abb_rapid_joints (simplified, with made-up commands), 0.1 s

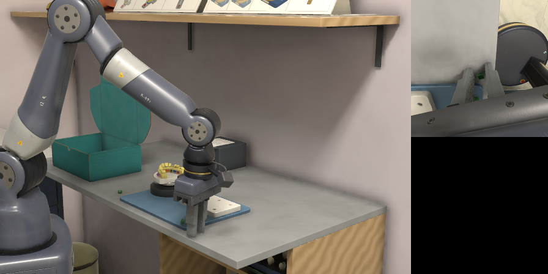R joints 29 31 93 2 59 -159, 420 -194 14, -4 6 -100, -79 -61 -1, 20. Torso joints 478. Camera 72 -1333 480, 30 93 -22, 95 -31 0
MoveAbsJ [29.5,31.4,93.4,2.4,59.1,-158.7], v10, fine, tool0;
g_MoveTo 19.9;
Set_torso [478.3];

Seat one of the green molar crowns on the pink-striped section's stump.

MoveAbsJ [29.4,31.4,93.3,2.4,59.1,-158.6], v10, fine, tool0;
g_MoveTo 16.9;
